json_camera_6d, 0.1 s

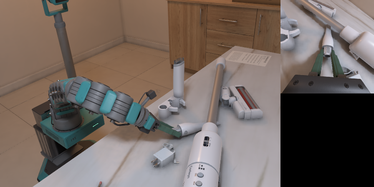R 121 134 953, 81 39 44, 33 32 -89, 24. Camera 627, -9 -86 -50
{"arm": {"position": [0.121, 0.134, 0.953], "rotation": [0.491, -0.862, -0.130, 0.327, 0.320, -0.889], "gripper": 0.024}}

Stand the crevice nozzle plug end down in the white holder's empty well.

{"arm": {"position": [0.082, 0.133, 0.944], "rotation": [0.491, -0.862, -0.123, 0.326, 0.313, -0.892], "gripper": 0.000}}
